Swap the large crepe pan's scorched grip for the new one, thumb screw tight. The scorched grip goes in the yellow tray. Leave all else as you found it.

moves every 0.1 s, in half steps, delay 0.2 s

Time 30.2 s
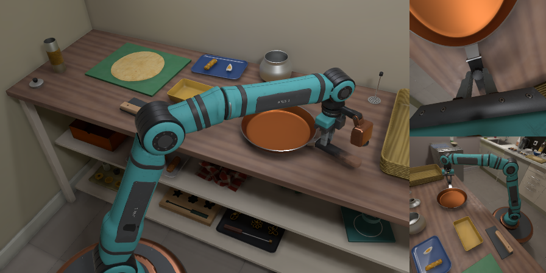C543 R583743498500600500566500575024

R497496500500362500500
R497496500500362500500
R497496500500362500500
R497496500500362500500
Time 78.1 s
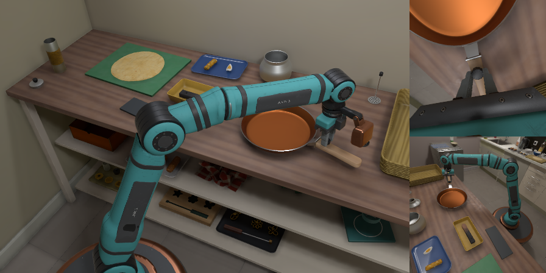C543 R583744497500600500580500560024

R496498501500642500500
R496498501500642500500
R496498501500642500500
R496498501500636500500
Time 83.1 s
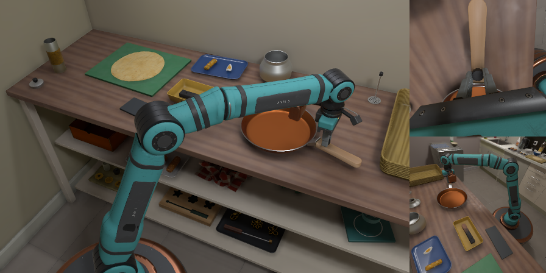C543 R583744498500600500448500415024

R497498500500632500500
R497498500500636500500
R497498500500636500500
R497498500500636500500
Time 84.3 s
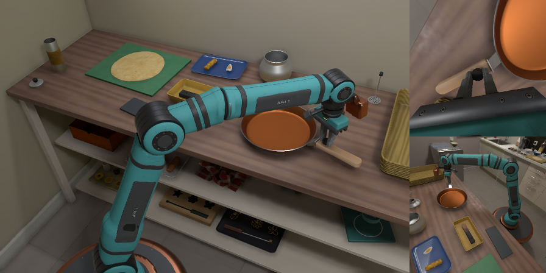C543 R583744498500600500461500592024

R497498500500636500500
R497498500500636500500
R498498501500636500500
R498498501500638500500
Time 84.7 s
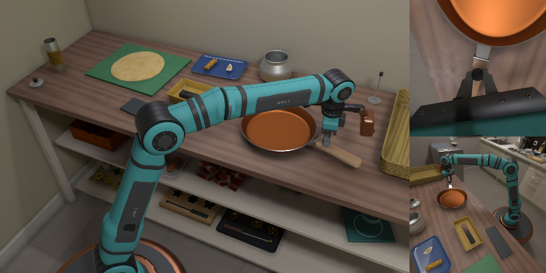C543 R583744498500600500539500592024

R498498501500638500500
R498498501500636500500
R498498501500636500500
R498498501500636500500
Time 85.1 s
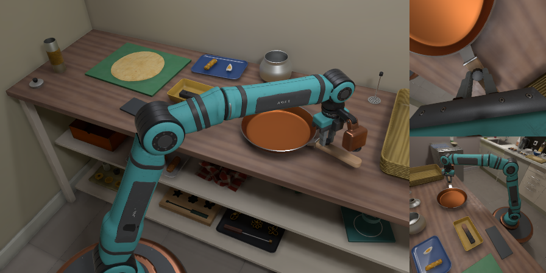C543 R583744497500600500593500536024

R498498501500636500500
R498498501500636500500
R497498500500630500500
R497498500500592500500
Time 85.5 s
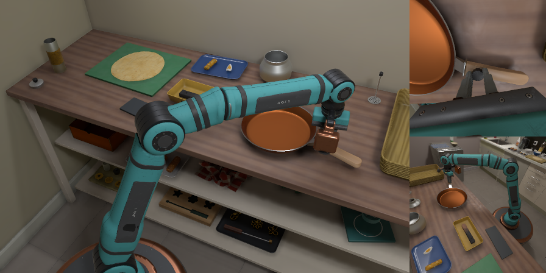C543 R583744497500600500591500459024

R497498500500550500510
hold
hold
hold
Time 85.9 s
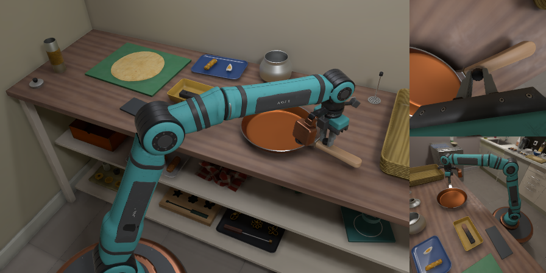C543 R583744497500600500553500415025

R496496501500492500500
R497496502500456500500
R497496502500412500500
R498498501500380500500
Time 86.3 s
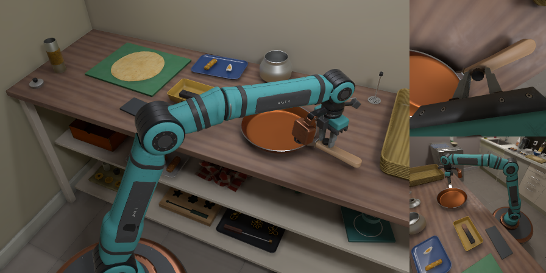C543 R583744497500600500552500414034

R497498500500368500500
R497496500499364498500
R497496500499364498500
R497496500499364498500
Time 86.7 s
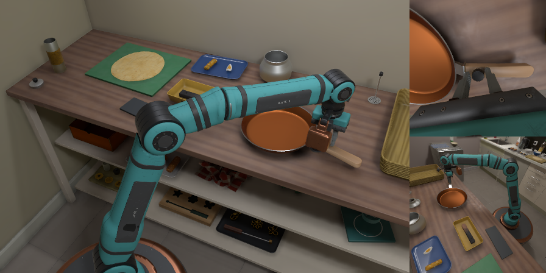C543 R583745498499600500590501457034

R497496500500364500500
R497496500500362500500
R497496500500362500500
R497496500502364499500
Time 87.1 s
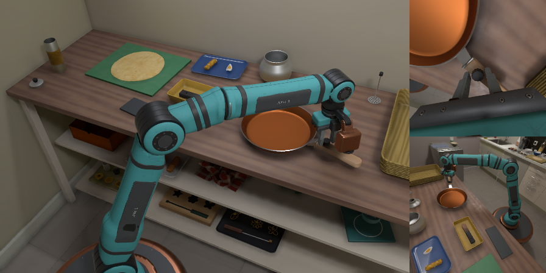C543 R583744498500600500594500535034

R497496500502364499500
R497496500500364500500
R497498500500364500500
R498498501500364500500
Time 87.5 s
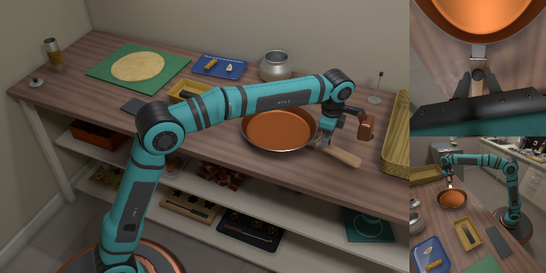C543 R583744498500600500540500592034

R498498501500362500500
R497496500500362500500
R497496500500362500500
R497496500501364502500
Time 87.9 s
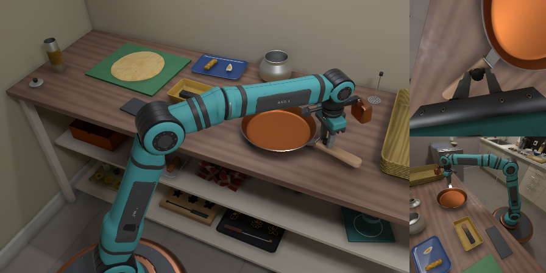C543 R583744498500600499462500593034

R497496500501364502500
R497496500501364502500
R497496500500364500500
R497496500500364500500
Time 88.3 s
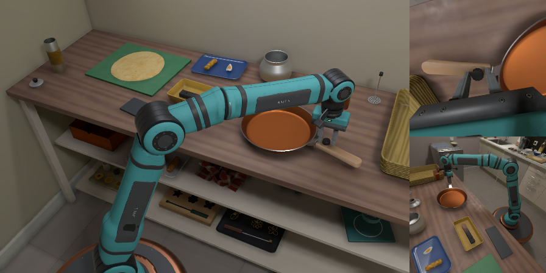C543 R583744498500600500407500537034

R498496501500364500500
R498498501500362500500
R498498501500370500500
R496498501500408500500
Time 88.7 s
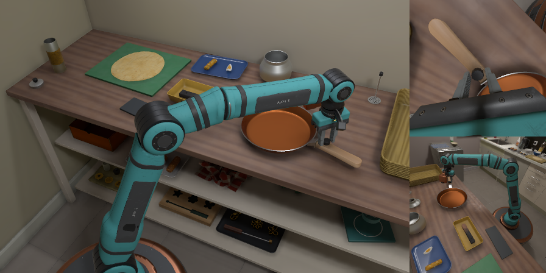C543 R583744498500600500409500459034

R496496501500450500500
hold
R497496500498496501466
hold
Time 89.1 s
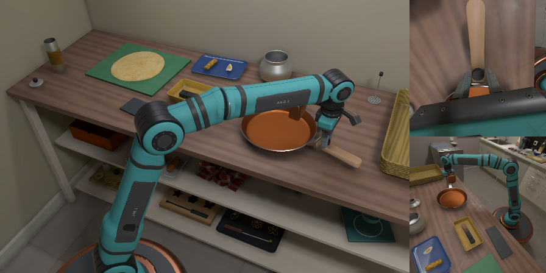C543 R583744498501600500447500415034

hold
hold
hold
hold
R497498500500544500500
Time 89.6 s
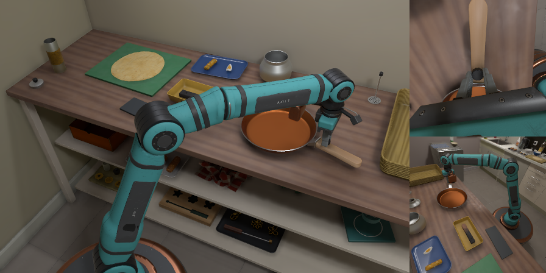C543 R583744498500600500449500414024

R498498501500590500500
R498498501500622500500
R498498501500632500500
R498498501500636500500
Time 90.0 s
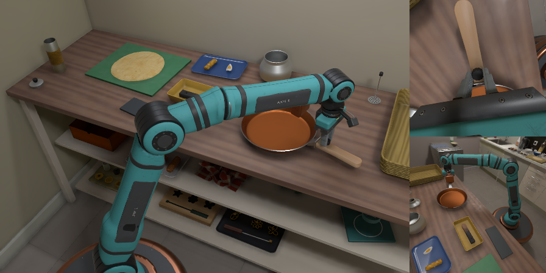C543 R583744498500600500425500433024

R498498501500636500500
R500498500500636500500
R500498500500636500500
R499498498500638500500
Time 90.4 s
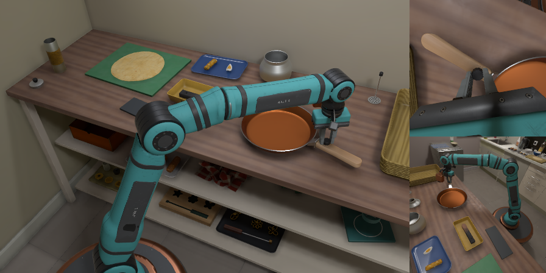C543 R583744498500600500400500506024

R499498498500638500500
R497498500500638500500
R497498500500636500500
R497498500500636500500
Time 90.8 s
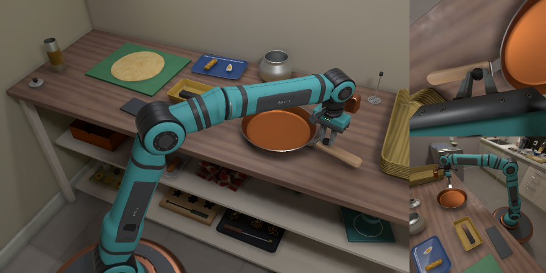C543 R583744498500600500435500576024

R497498500499636498500
R497498500499636498500
R496498498499636498500
R496498498499638498500
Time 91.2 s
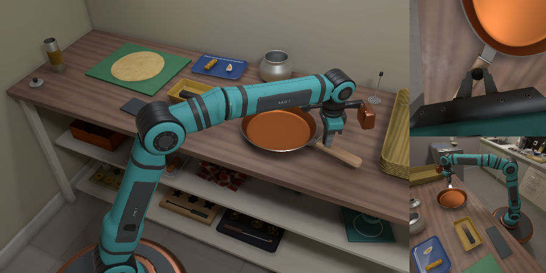C543 R583744498500600500509500600024

R496498498500638500500
R496498498500638500500
R497498500500636500500
R497498500498636501500
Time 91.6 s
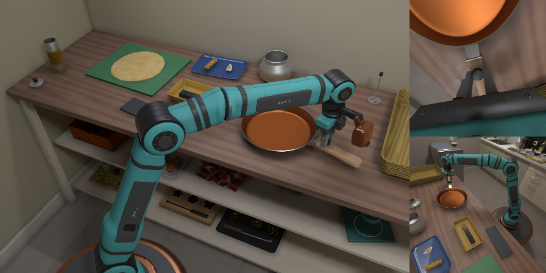C543 R583744497500600500578500562024

R497498500498636501500
R496498501498636501500
R496498501498636501500
R496500501500638500500
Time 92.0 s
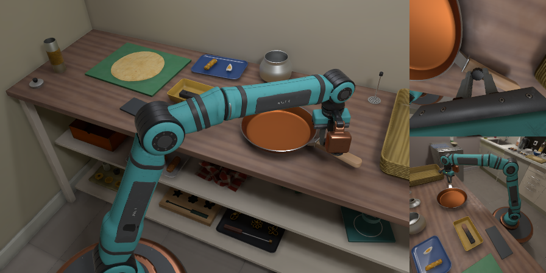C543 R583744497500600500599500488024

R496500501500630500500
R496498501500592500500
R497498500500550500510
hold
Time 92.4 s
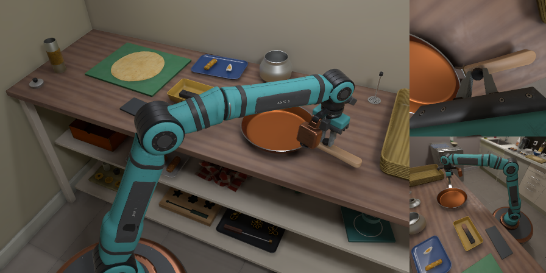C543 R583744497500600500562500422024

hold
R497498500
R497498500500492500500
R497498500500454500500
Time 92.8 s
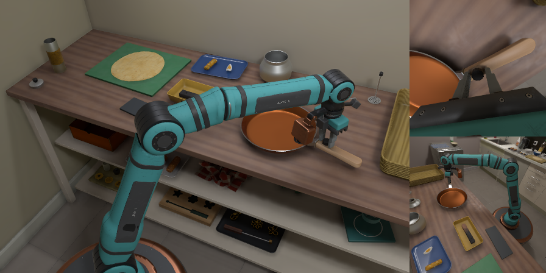C543 R583744497500600500551500414034

R497496500500412500500
R498496501500380500500
R498496501500368500500
R498496501500364500500
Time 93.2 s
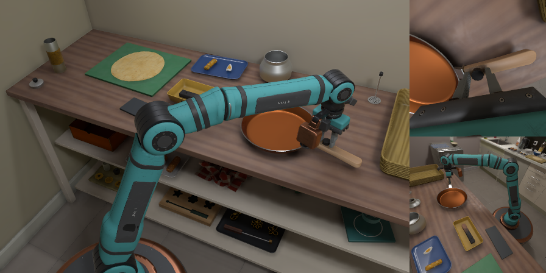C543 R583745497500600500574500433034

R497496500500364500500
R497496500500364500500
R497496500500364500500
R498496501500362500500
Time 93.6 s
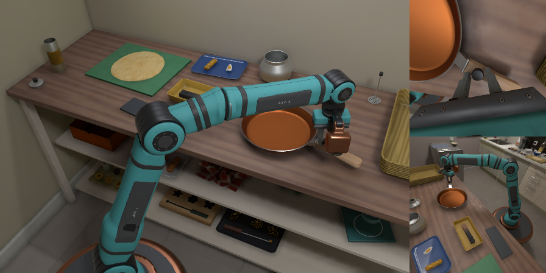C543 R583745497499600500600501506034

R498496501502362499500
R498496501502362499500
R497496500502364499500
R497496500500364497500
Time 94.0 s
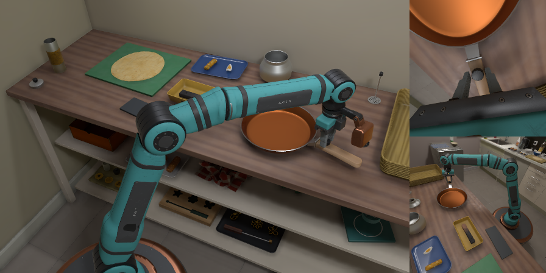C543 R583744497499600500565501576034

R497496500500364500500
R497496502500364500500
R497498502500362500500
R498498501502362499500
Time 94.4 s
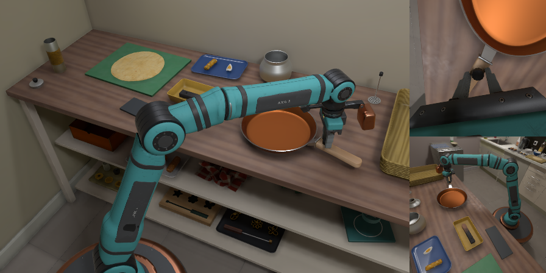C543 R583744497500600500491500600034

R497496500502362499500
R497496500500364500500
R497496500500364500500
R497496500500364500500
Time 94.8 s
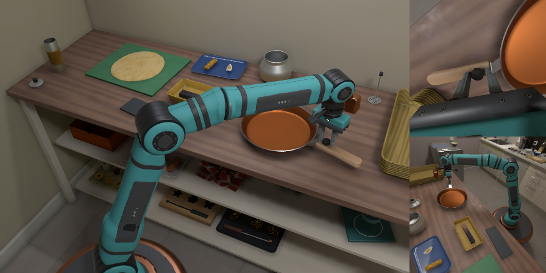C543 R583744498500600500422500562034

R497496500501364502500
R497496500501364502500
R497498500500362500500
R497498500500362500500
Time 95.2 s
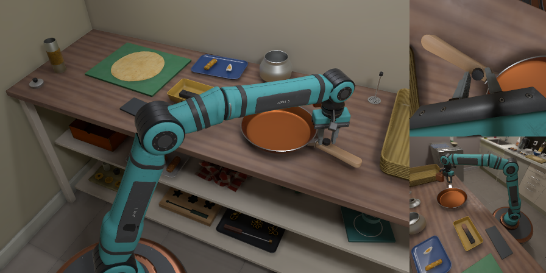C543 R583744498500600500401500488034

R497496500500370500500
R497496500498408501500
hold
hold
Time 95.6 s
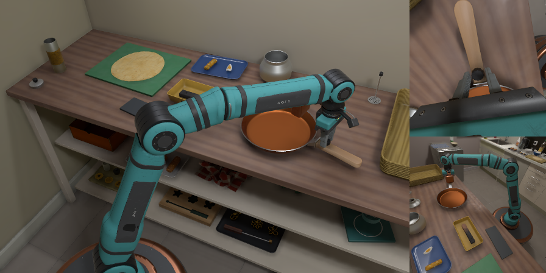C543 R583744497500600500438500421034

R497496500500496500466
hold
hold
hold
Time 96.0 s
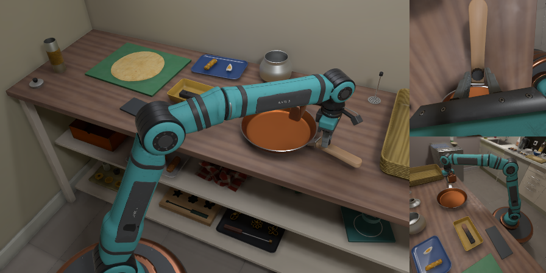C543 R583744497500600500449500414025

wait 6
R497496500500544500500
R497496500500590500500
R497496500499622498500
R497496500499632498500
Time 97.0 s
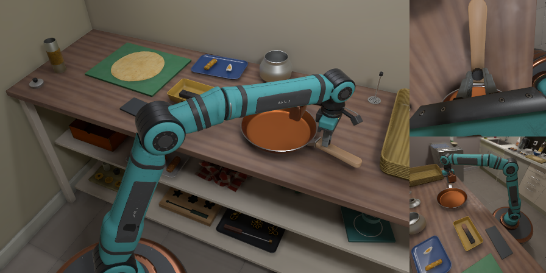C543 R583744497500600500445500417024

R497496500499636498500
R497496500499638498500
R497496500499638498500
R497496500499636498500
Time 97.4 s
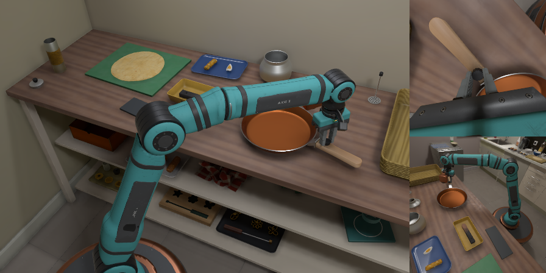C543 R583744497499600500403499476024

R497496500499636498500
R497496500499636498500
R497496500499636498500
R499496498499638498500
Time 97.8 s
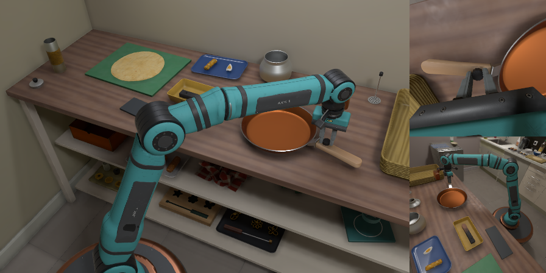C543 R583744497500600500415499553024

R499498498499638498500
R499498498498638501500
R497498500498636501500
R497498500498636501500
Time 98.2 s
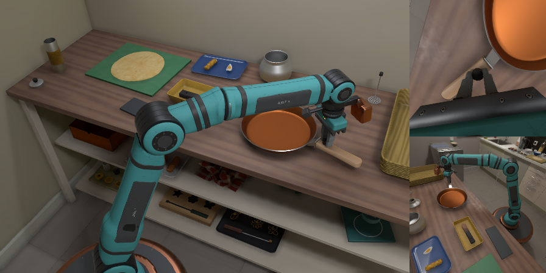C543 R583744497500600501479499598024

R497498500498636501500
R497498500498638501500
R497498500498638501500
R497498500498636501500
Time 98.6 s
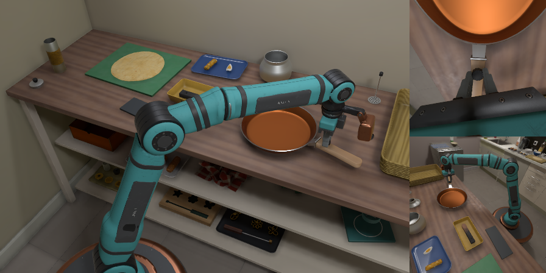C543 R583744497500600500556500583024

R497498500500636500500
R497498500500636500500
R497498500500638500500
R497498500500638500500
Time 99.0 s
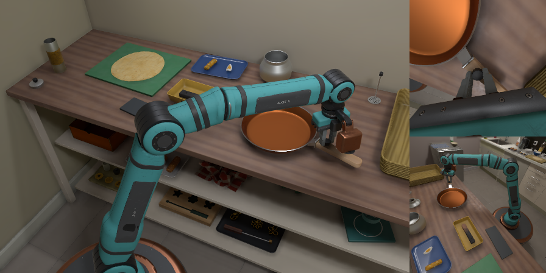C543 R583744497500600500598500518024

R497498500500638500500
R497498500500630500500
R497498500500592500500
R497498500500548500511
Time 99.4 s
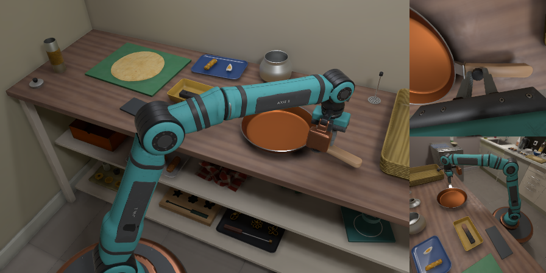C543 R583744497500600500581500441024

hold
R497498500500504500500
R497496500
R497496500500492500500
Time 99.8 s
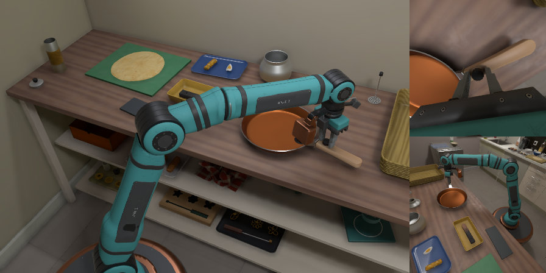C543 R583745497500600500551500414035

R497496500500454500500
R497496500500412500500
R497496500500380500500
R497496500500368500500
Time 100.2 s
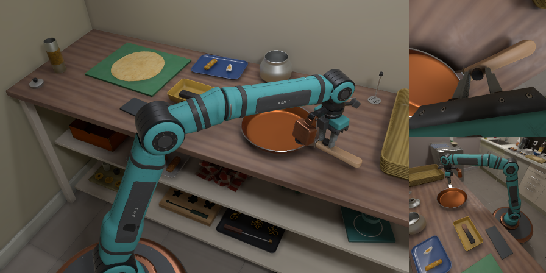C543 R583745497500600500557500418035

R498496501500364500500
R497498502500362500500
R497498502500362500500
R496496501500362500500
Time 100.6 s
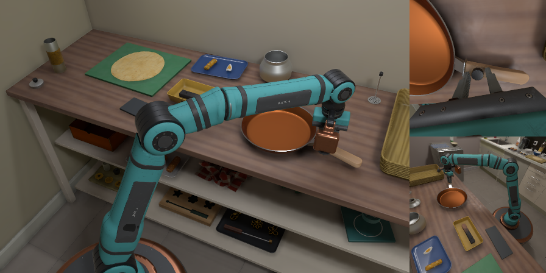C543 R583744497500600500597500476035

R497496500500362500500
R497496500502364499500
R497498500502364499500
R497496500502362499500
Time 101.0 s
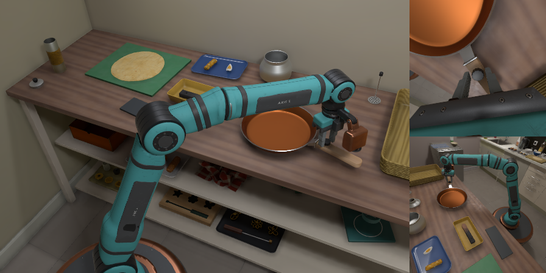C543 R583744497499600500584501554035

R497496500500362500500
R497496500500362500500
R497498500500362500500
R497498500502362499500
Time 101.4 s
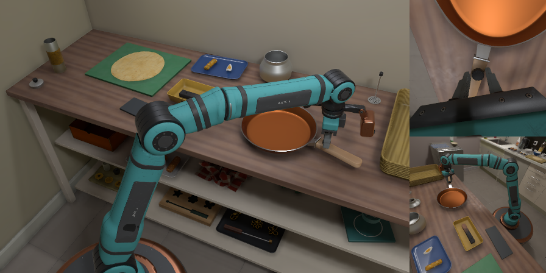C543 R583744497500600500519500598035

R497496500502362499500
R497496500500364500500
R497496500500364500500
R498498501500364500500
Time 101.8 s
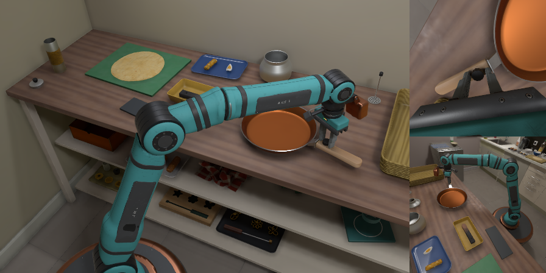C543 R583745497500600500443500582035

R497498500500362500500
R497496500500362500500
R497496500500362500500
R497496500501362502500
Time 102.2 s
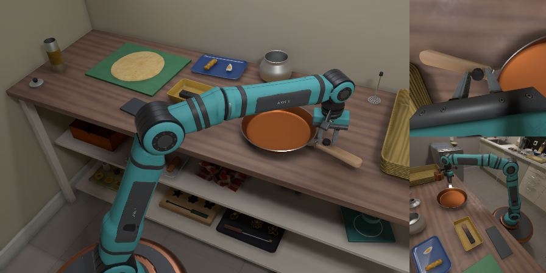C543 R583745497500600500401500516035

R498498501498362501500
R498498501498370501500
R498498501500408500500
R497496500500450500500
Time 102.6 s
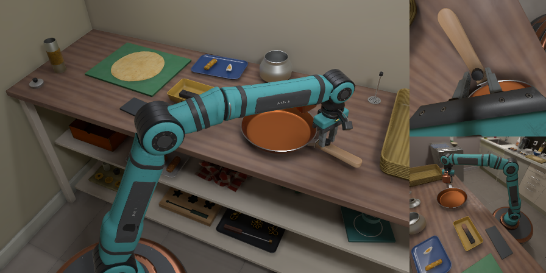C543 R583744497500600500420500439035

hold
R497496500500496500466
hold
hold
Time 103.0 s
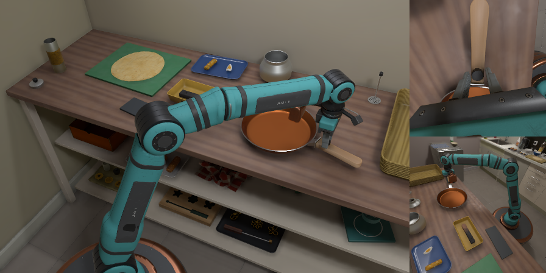C543 R583744497500600500451500413035

hold
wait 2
R497498500500544500500
R497498500500590500500
R497498500500624500500
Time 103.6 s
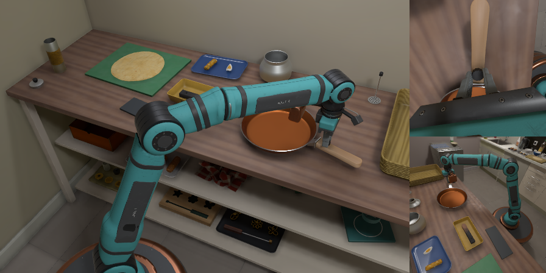C543 R583744497500600500451500413024

R497498500500634500500
R497498500500636500500
R497498500500638500500
R497498500500638500500
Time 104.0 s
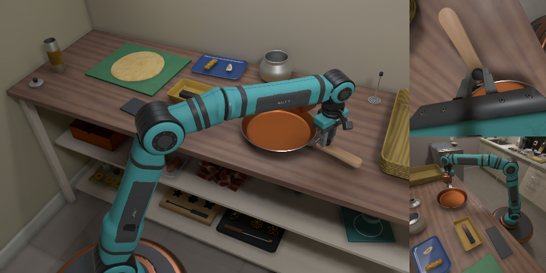C543 R583744497500600500411500455024

R497498500500638500500
R497498500500638500500
R497498500500638500500
R497498500500638500500
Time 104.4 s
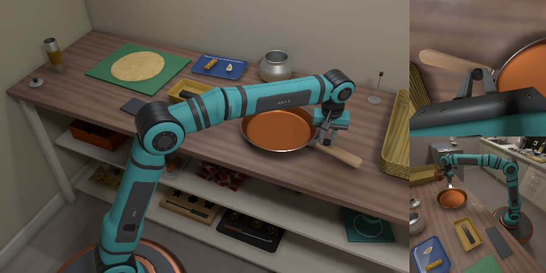C543 R583744497500600500406500534024

R497498500500636500500
R497498500500636500500
R497498500500638500500
R497498500500638500500
